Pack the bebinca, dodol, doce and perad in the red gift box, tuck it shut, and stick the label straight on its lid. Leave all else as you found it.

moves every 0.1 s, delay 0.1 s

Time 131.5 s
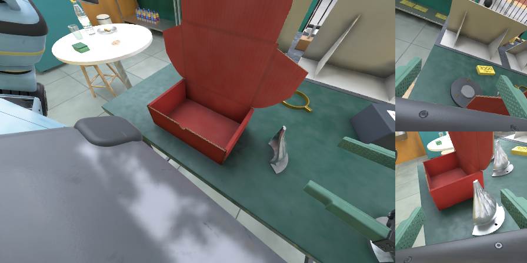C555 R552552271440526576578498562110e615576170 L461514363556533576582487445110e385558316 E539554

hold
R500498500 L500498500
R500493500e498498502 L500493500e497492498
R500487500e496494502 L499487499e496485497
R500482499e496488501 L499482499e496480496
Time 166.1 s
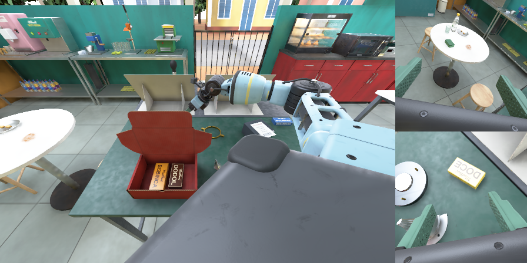C543 R486602397442577527542500591078e582552347 L353523218431533564564487576110e396558128 E455543

B546493514
B535494511
B524496508
B511498504
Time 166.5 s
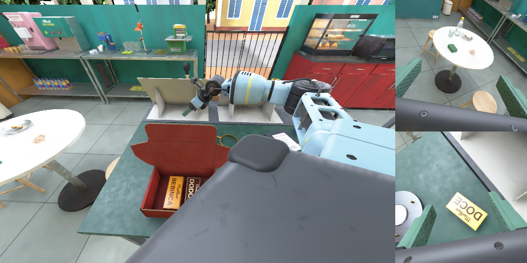C543 R486602397442577527542500591078e585552344 L353523218431533564564487576110e398558127 E455543

hold
hold
hold
hold
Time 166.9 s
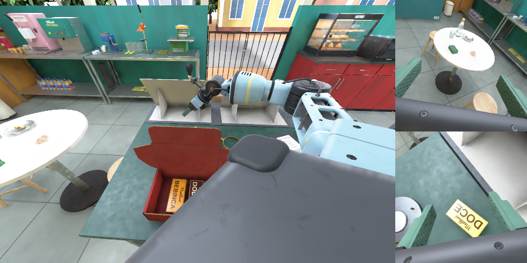C543 R486601398441576527542500591078e585552344 L353523217431533564564487576110e397558127 E455543

hold
hold
hold
hold
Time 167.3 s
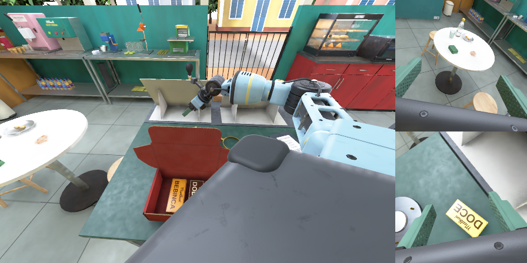C543 R486601398442576527542500591078e585552344 L353523218431533564564487576110e397558127 E455543

hold
R501511498500488493500
R503521495500475486500
R503525494499470485500
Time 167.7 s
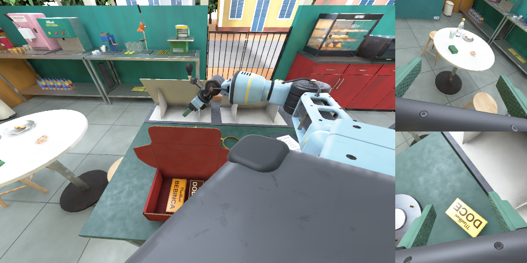C543 R486605397444581520531497595078e581553345 L353523218431533564564487576110e397558127 E455543

R503525494498469486500
R503525495498469487500
R503522496498471490500
R502513497498481494500
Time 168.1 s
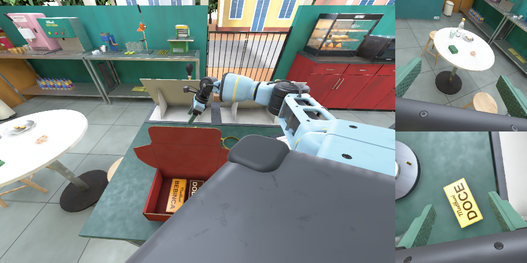C543 R488615395458591495485498599078e569556349 L353523217431533564564487576110e397558127 E455543

R501505499
hold
hold
hold
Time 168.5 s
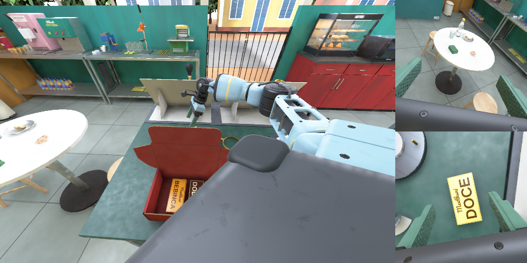C543 R488618394462592489473500596078e566557349 L353523218431533564564487576110e397558127 E455543

hold
R501500501
hold
R501500500
hold
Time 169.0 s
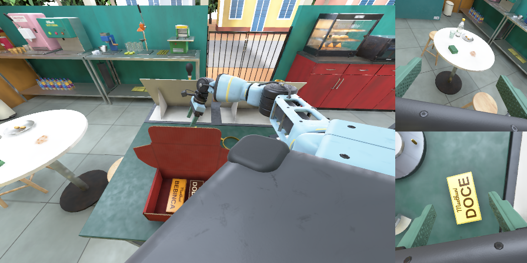C543 R489618394462592489474500596078e567557349 L353523218431533564564487576110e397558127 E455543

hold
R496516500501500499500
R492531499501500498500
R490538499500499498500
R491534500500499498500
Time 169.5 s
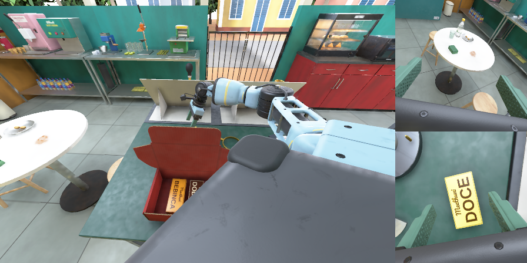C543 R486627394464593490473500596078e562561349 L353523218431533564564487576110e397558127 E455543

R494526499
R496516499
R498508499501500500500
hold
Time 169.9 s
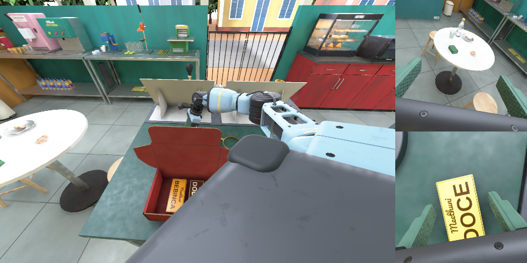C543 R484636394466593490473501596078e558564349 L353523218431533564564487576110e397558127 E455543

hold
R501500500500500500463
hold
R500500500
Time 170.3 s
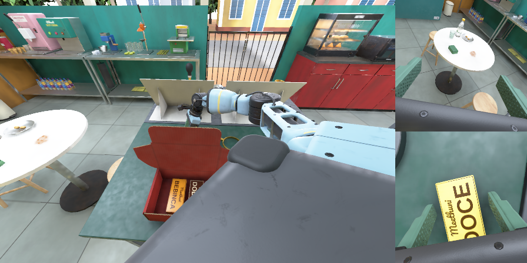C543 R484637394466593490473500596062e558564349 L353523218431533564564487576110e397558127 E455543

hold
hold
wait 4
R500492500
R500483500e503489502
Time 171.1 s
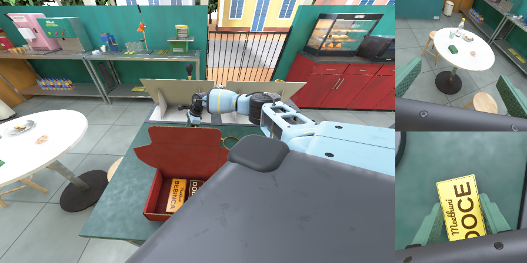C543 R484637394466593490473500596051e558564349 L353523218431533564564487576110e397558127 E455543

R500472500
R499463498500502500500
R494455493500511500500
R487449487499520500500
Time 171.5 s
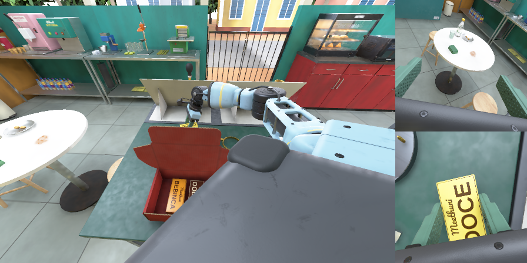C543 R483623393465593492476500597051e563557350 L353523218431533564564487576110e397558127 E455543

R482449482499523500500
R479451479500523500500
R479451479500522501500
R482453481500521502500
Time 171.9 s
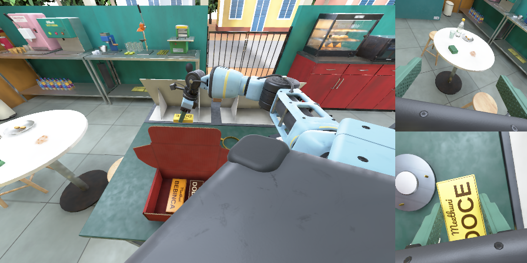C543 R475601385464593504510499600051e565548350 L353523218431533564564487576110e397558127 E455543

R489471488500513502500
R496490496
hold
hold
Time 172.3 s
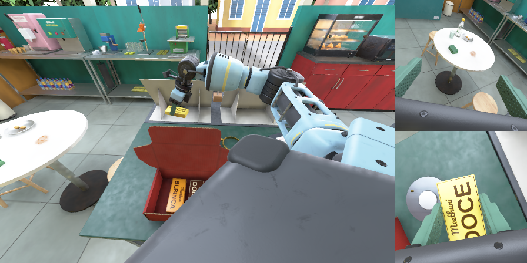C543 R471591381463592510525499597051e565546350 L353523218431533564564487576110e397559127 E455543

hold
B498502494
B495507484
B491512473
